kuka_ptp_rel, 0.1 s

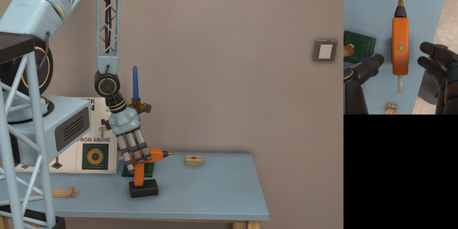R joints 3 51 5 131 59 -24 92, 549 -70 171, 17 -30 -94, -88 -48 -1, 67, tips 0 -46 176, 30 44 178, 0 45 178, -30 125 156. Torso joints 713. Camera -658 -627 878, 87 31 -39, 34 -94 0

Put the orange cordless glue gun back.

PTP_REL {A1 -1.40, A2 -1.99, A3 -0.75, A4 0.92, A5 2.50, A6 1.01, A7 -1.64}
GRIP(79.8)
